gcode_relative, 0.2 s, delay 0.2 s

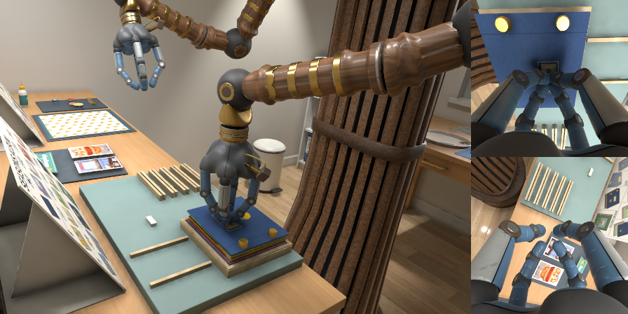R 525 -375 283, 1 50 -86, 94 -31 -17, 25, tips 0 -23 179, 22 0 179, 0 22 179, -22 0 179. L 539 115 94, 0 3 -100, 73 68 2, 3, tips 0 12 177, 11 0 177, 0 -11 177, -10 0 177. Base. Camera 979 675 531, -58 -72 -38, -80 59 10

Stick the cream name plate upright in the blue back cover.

T1 G91 G1 X0.0 Y0.0 Z0.0 A0.0 B0.0 C0.0 S25.4
T2 G91 G1 X0.0 Y0.4 Z12.8 A0.0 B0.0 C0.0 S0.0
T2 M100 (thumb) 0.0 5.7 1.3
T2 M100 (index) 6.6 0.2 1.8
T2 M100 (middle) 0.0 -6.9 1.8
T2 M100 (ring) -6.2 0.1 1.9
